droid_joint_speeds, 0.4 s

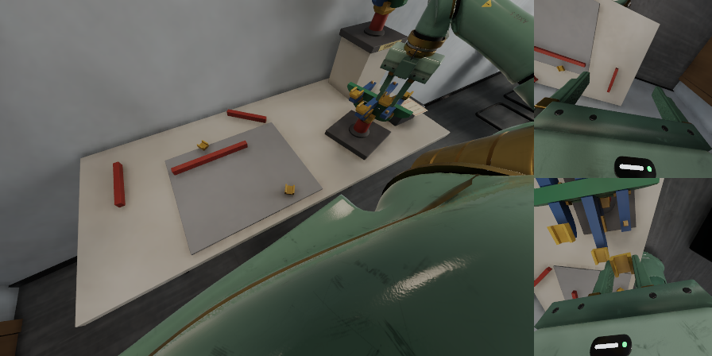R joints 124 104 -106 102 -139 129 28, 301 -585 256, -1 2 -100, -97 -24 0, 31. L joints 140 42 -114 90 162 -120 85, 470 249 440, 0 0 -100, 0 100 0, 110. Torso joints 353. Base. Head -34 59. Camera 116 -39 574, 43 -29 -85, -57 -82 0

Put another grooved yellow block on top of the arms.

[-0.02, 0.02, -0.16, -0.28, 0.12, -0.33, 0.12, 1.00, 0.00, 0.00, 0.00, 0.00, 0.00, 0.00, 0.00, 0.00, -0.001, 0.000, 0.000, 0.000, 0.00, 0.00]
